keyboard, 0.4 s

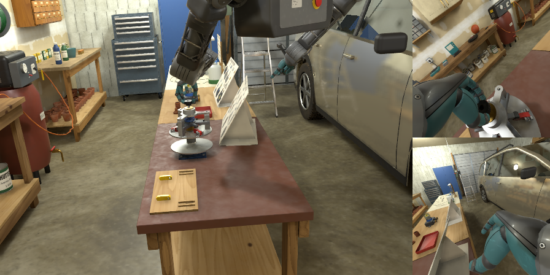R 326 388 1913, -56 73 38, 56 -1 83, 44, tips 15 6 125, 15 87 126, 7 44 74, -10 41 66. L -109 440 1708, 0 100 0, 98 0 -22, 28, tips 15 -24 124, 23 -66 125, 7 -68 125, -10 -43 55. Base. Camera 704, -2 34 94, 100 6 0

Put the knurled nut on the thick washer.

R> x1 L> f4 e15 x15
